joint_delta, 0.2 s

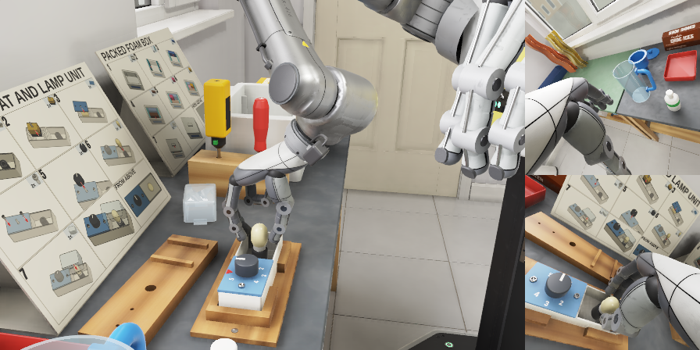R joints 107 38 -112 105 -100 83 -36, 553 -133 66, 0 0 -100, 54 -84 0, 31, tips 15 27 134, 26 74 135, 7 74 135, -11 43 71. L joints 63 54 -18 120 63 -115 55, 618 270 339, 0 0 -100, -100 0 0, 104, tips 9 10 133, 25 -112 135, 6 -113 135, -11 -113 131. Torso joints 581. Base. Camera 947 449 443, -52 -76 -38, -82 57 0

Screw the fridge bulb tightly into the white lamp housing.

R517553486596360396348499t500500500i500498500m500498500r500500500 L500500499500499500500500 B500500500
